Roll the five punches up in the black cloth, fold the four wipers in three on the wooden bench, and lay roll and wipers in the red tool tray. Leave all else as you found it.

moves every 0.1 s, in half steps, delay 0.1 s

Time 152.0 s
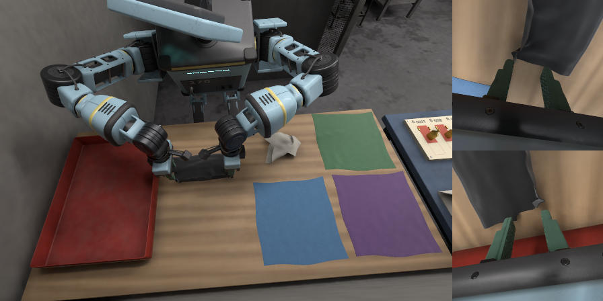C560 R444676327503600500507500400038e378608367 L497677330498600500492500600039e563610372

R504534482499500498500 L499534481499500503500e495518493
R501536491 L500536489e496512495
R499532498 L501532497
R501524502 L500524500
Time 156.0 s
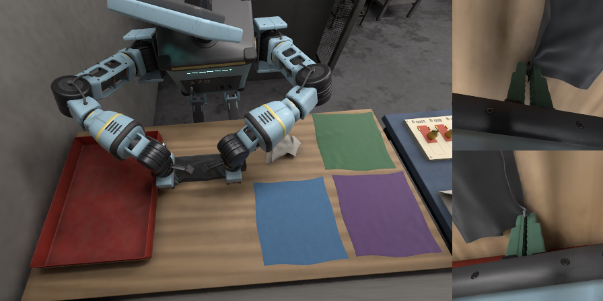C560 R444686323502600509508509401002e383615363 L497687326497600508492492599008e559618368

R498494494527500503500 L502494495526502501500
R496496495527500505500 L502496495525500499500
R496498495527498505500 L502500495525500499500
R495500493525498504500 L502500495525500499500
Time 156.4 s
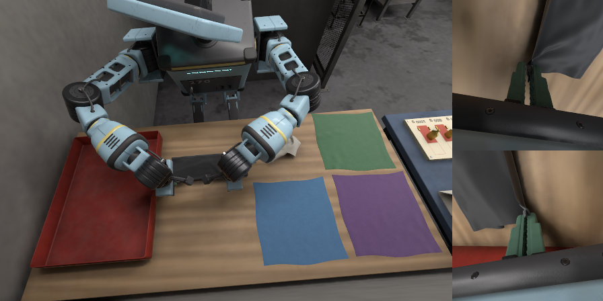C560 R444684322500596529507529404002e390619359 L498685325496596528493472596008e552622366

R495500493525500504500 L502500495526500501500
R496500495523500504500 L502500495523500500500
R497500497520500503500 L505500496519502499500
R497498497516500503500 L503498497515502501506
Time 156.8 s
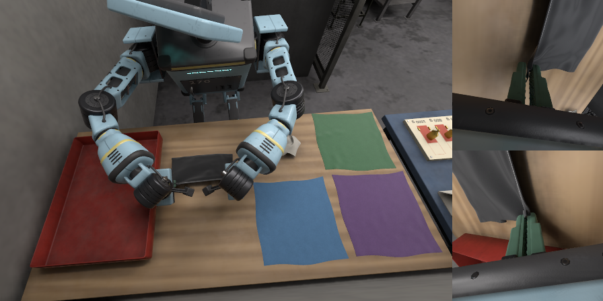C560 R443684320497589546507546412002e399624356 L498685324496589546493454589007e541629364

R499498498511500502500 L501498497511500500500
L502500499506500500500
hold
L500500500
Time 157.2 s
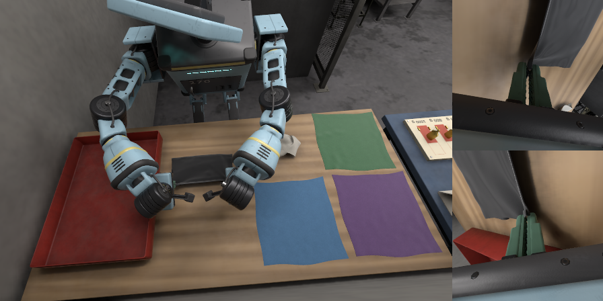C560 R443684320496584554506554416002e404627355 L498685324496584554494446584006e534632364

hold
hold
hold
R499500498500500500520 L500500500500500500516
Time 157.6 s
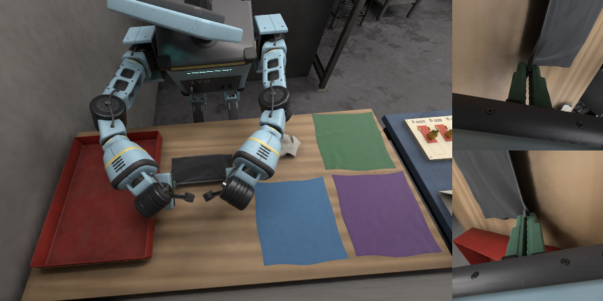C560 R443684320496584554506554416002e404627355 L498685324496584554494446584006e533633364

hold
hold
hold
R501500502
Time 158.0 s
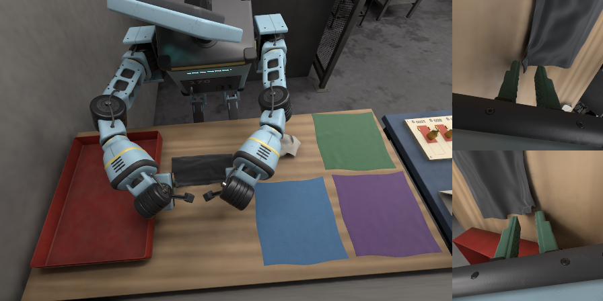C560 R443684320496584554506554416022e404627355 L498685324496584554494446584022e533633364

hold
hold
hold
R500502500491500499500 L499502498493500498500
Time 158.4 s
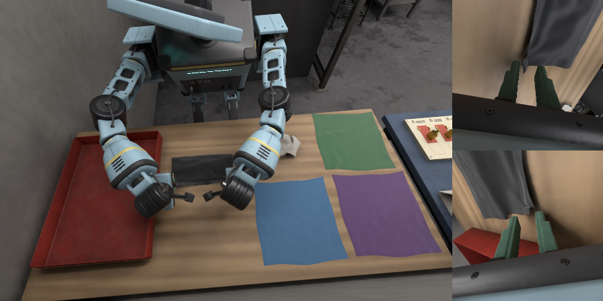C560 R443684320496584554506554416022e404627355 L498685324496584554494446584022e533633364

R502504499482500498500 L497504499482500498500
R503504501474500499500 L496504501473500497500
R505504502468500499500e453460517 L495504504467500497500
R506504504465500498500 L494504502465500498500
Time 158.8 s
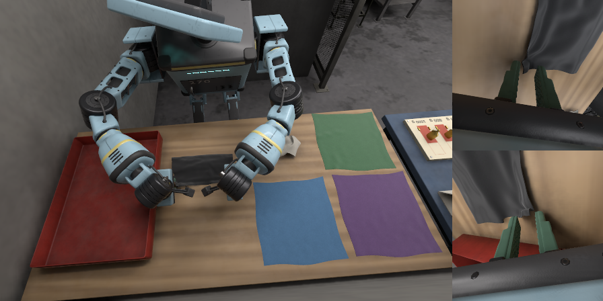C560 R443685320497591541507541409022e398624356 L498686324498591540493460591022e541628364

R505504502464500496500 L494504502465500498500e547458512
R504506500466500495500 L496504500465500498500
R502506499466500495500 L497506499466500500500
R503506497469498497500 L499506496470500500500
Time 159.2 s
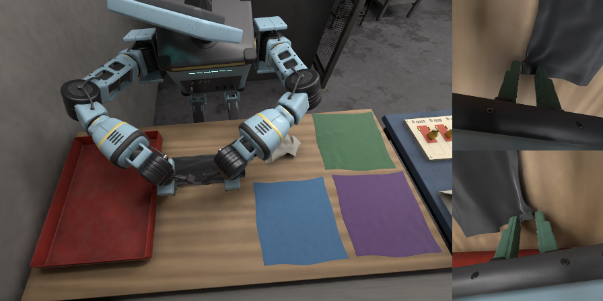C560 R444686321499599515507515401022e388617360 L497687324499599514492486599022e552620366

R504506492476498498500 L499506492476500498500
R503504484487500499500 L499504485485500499500
R501504480 L500504483496500500500
R501504485 L502504482
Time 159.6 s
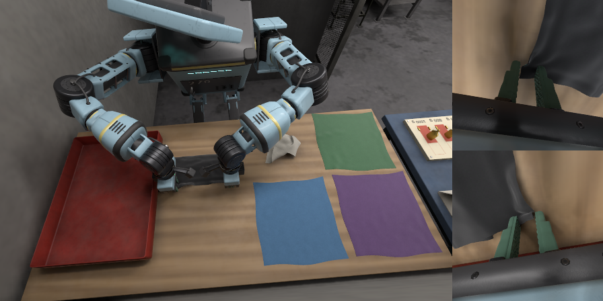C560 R445687318500600500508500400022e384614362 L496688322500600499492501600022e556616368

R500504489 L500504489
L500502496
hold
hold
R500482500e503484503 L500482500
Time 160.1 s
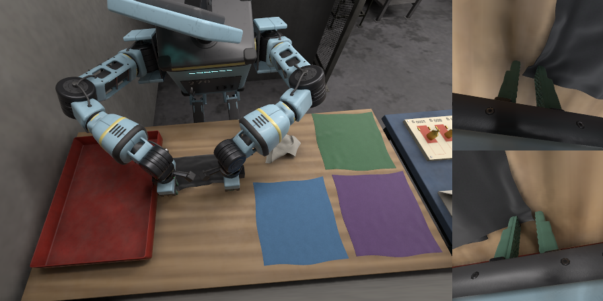C560 R445688316500600500508500400022e385615362 L497689320500600499492501600022e555617367

R498462501 L501462504
R495448515 L502448516
R493450528 L500448528
R495468521 L499466520
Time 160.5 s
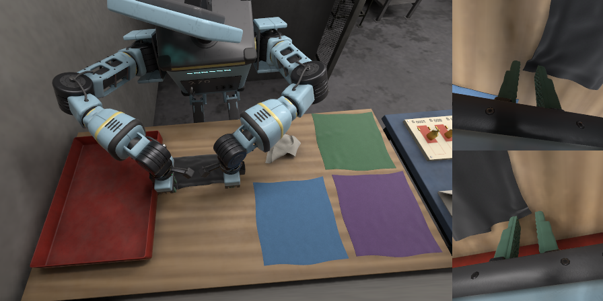C560 R444681317500600500508500400022e384611363 L497682321500600499492501600022e556614369

R498488507 L500490506
hold
hold
R497498533498500501540 L498498535500500500540
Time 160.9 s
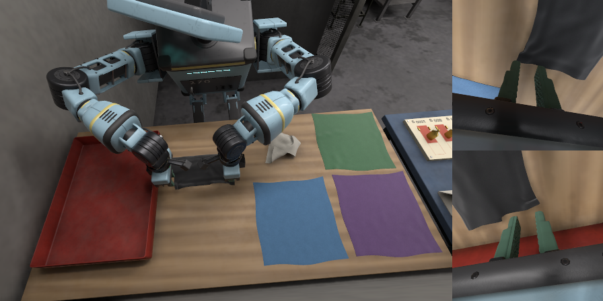C560 R444676320500600500508500400022e382609365 L497677324500600499492501600022e558611370

R493496567498500501540 L495496568500500500540
R490494578500500500540 L493494579500500500540e526472518
R493496573502500499540e472482523 L494496575500500500540
R495498555502500499531 L495498557500500500528
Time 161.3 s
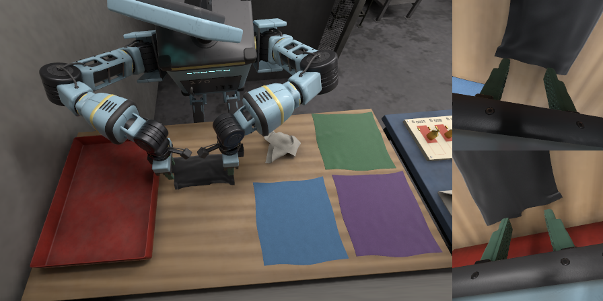C560 R443676331500600499508499400053e377607368 L496677335500600499492501600056e562607372

R497498537 L499500537
R498500518 L498500518
R500500504
hold
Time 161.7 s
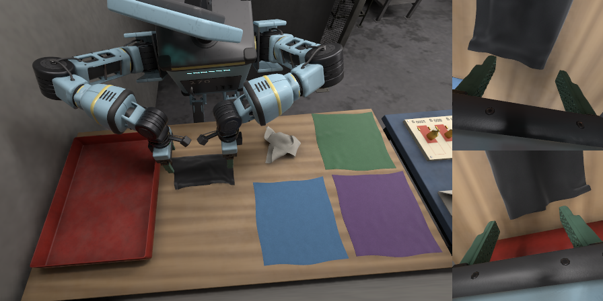C560 R442675340500600499508499400084e373605371 L495676344500600498492502600084e564605374

L500500500
R500502500500500500460 L500502500502500499460
R500510500500500500460 L500508500502500499460
R499518503500500500460 L500518500500500500461
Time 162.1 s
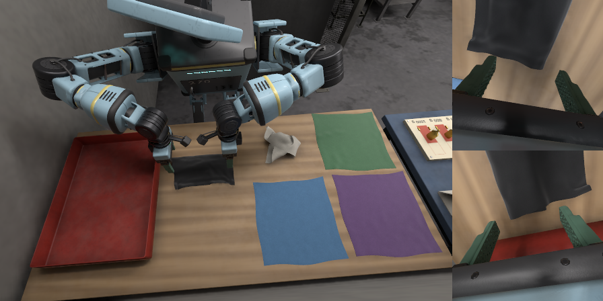C560 R442675340500600500508500400084e373605371 L495677344500600499492501600077e564605374

R499528503500500500469 L501528502
R499534503 L501534502
R501536502 L501538502
R501534502 L499536503
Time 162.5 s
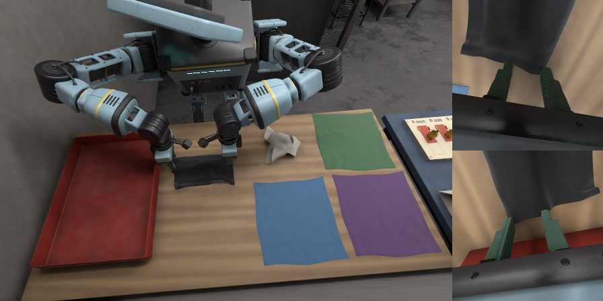C560 R442681341500600500508500400038e373608370 L495682344500600499492501600038e564607373

R500528504 L499528503
R499518503 L501518502
R500510500 L500508500
R500504500 L500506500
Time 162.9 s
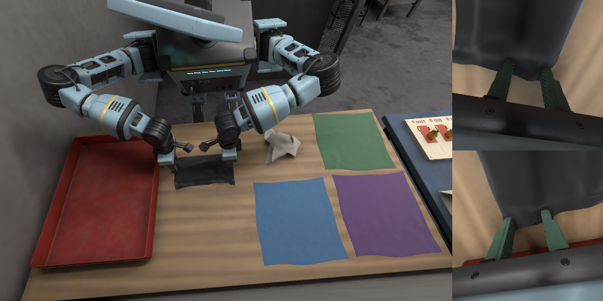C560 R442687341500600500508500400038e373610369 L495688345500600499492501600038e564610372

hold
hold
R500504500
hold
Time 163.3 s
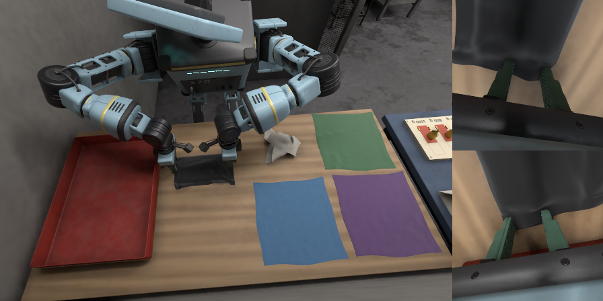C560 R442687341501600500508500400038e373611369 L495688345500600499492501600038e564611372

R500504500
hold
hold
R500504500500500500497 L502506499500500500497
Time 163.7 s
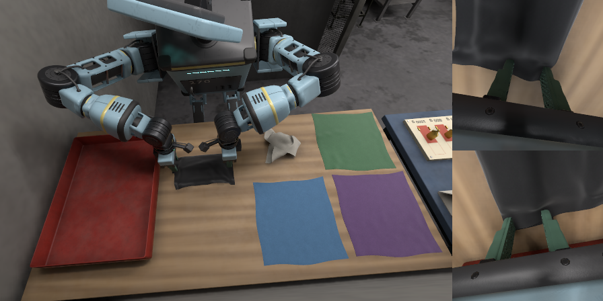C560 R442687341501600499508499400038e373611369 L495688345500600499492501600038e564611372

hold
R500504500500500500497 L502506499499500498497
hold
R499504498501500502497 L500502500500500500497
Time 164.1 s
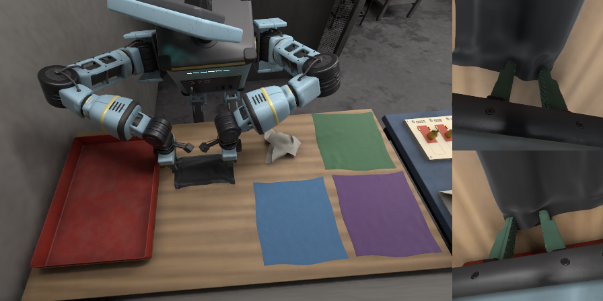C560 R442687341501600499508499400033e373611369 L495688345500600499492501600033e564611372

hold
R500504500500500500497 L502502499500500500497
hold
R497504499500500500497 L500502500500500500497
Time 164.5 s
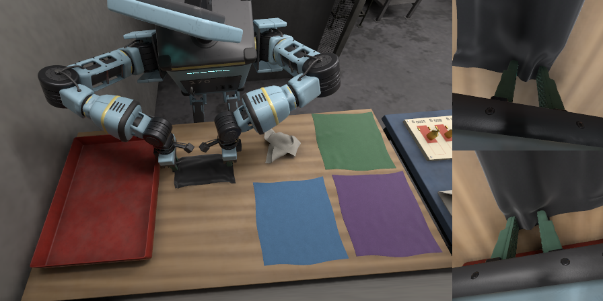C560 R442687341500600499508499400028e373611369 L495688345500600499492501600027e564611372

hold
R500504500500500500497 L502502499500500500497
hold
R498504501500500500497 L499502498500500500497
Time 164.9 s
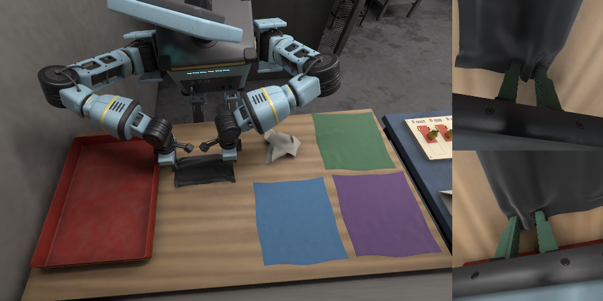C560 R442687341500600499508499400023e373611369 L495688345500600499492501600022e564611372

hold
R499506498503500501497 L502502499500500500497
L502502499
R499504498500500500497 L502502499499500498497
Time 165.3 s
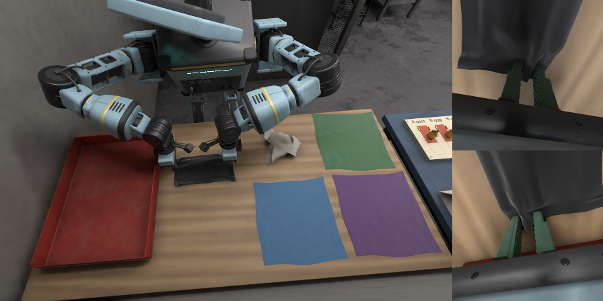C560 R442687341500600500508500400018e373611369 L495688345500600499492501600017e564611372

hold
R498504501500500500497 L499502498500500500497
hold
R497506499501500502497 L502502499500500500497
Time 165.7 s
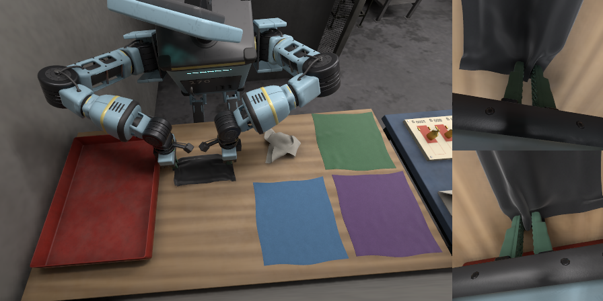C560 R442687341501600499508499400013e373611369 L495688345500600499492501600013e564611372

L502502499
R500504500500500500497 L501504497502500499497
hold
R497506499500500500497
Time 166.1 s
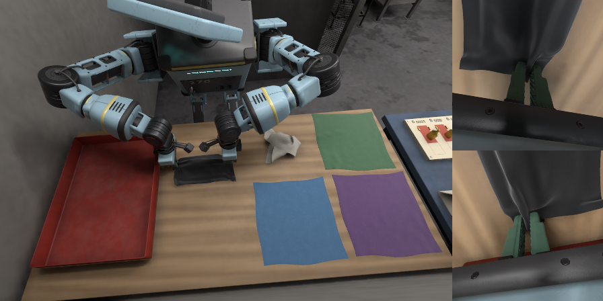C560 R442687341501600499508499400009e373611369 L495688345500600500492500600009e564611372

hold
L502504499499500498497
hold
hold
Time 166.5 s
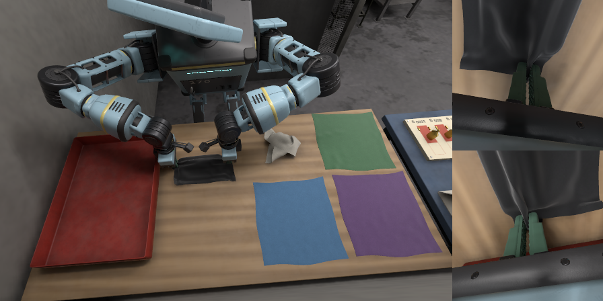C560 R442687341501600499508499400006e373611369 L495688345500600499492501600006e564611372

hold
hold
L502504499500500500506
hold
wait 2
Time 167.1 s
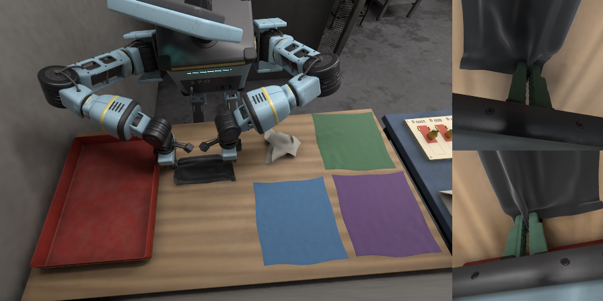C560 R442687341501600499508499400006e373611369 L495688345500600499493501600006e564611372

hold
R497504499 L502502499499500498490
hold
R497502499 L501500497
R497498499501500502500e504492500 L501498497
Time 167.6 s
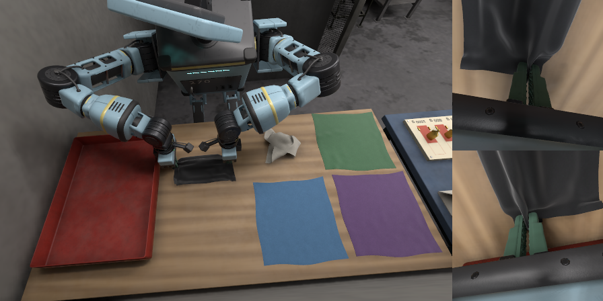C560 R442687341501600499508499400006e373611369 L495688345500600499492501600005e564611372

R497494499e505488502 L502494499
R500490500501500502490 L502488499e500488504
R500486500 L500486500
R500484500 L498486501
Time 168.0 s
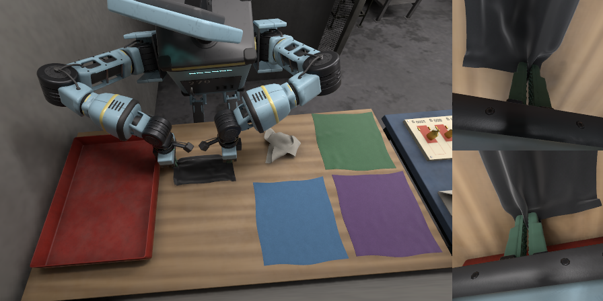C560 R442686341500600500508500400005e374609369 L495686345500600499493501600005e564610372

R500486500 L500488500
R500486500 L502486499
R500486500 L500486500
R500488500 L500488500
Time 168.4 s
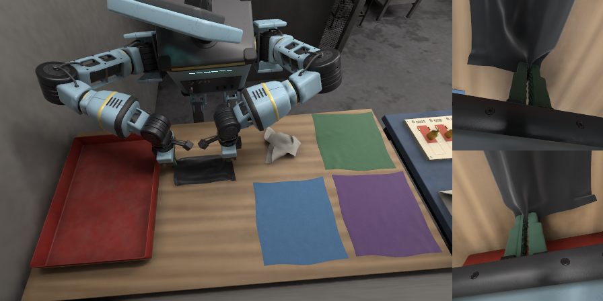C560 R442683341500600500508500400005e374608370 L495684345500600499493501600005e564608373

R500490500 L500492500
L500494500
R499496498
hold
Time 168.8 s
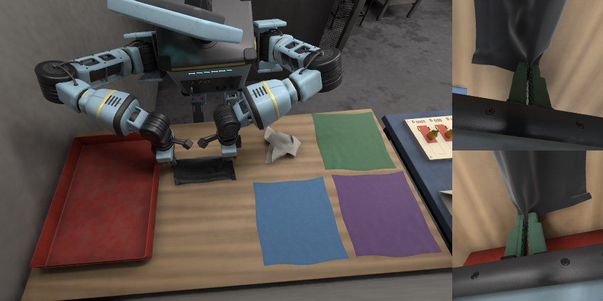C560 R442681341500600500508500400005e373607370 L495682345500600499492501600005e564607373

hold
hold
hold
R499492503 L501492502
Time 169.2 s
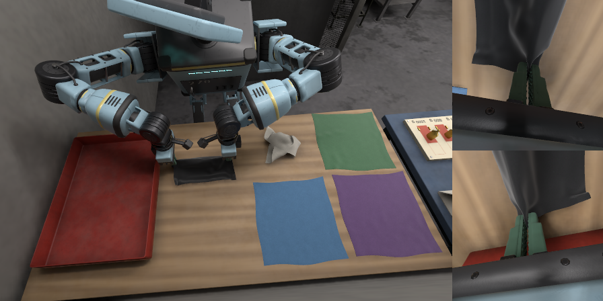C560 R442681341500600500508500400005e373607370 L495682345500600499492501600005e564607373

R500484504 L501484504
R500474504 L501474504
R500470504 L500470504
R500468504e491498505 L500468504
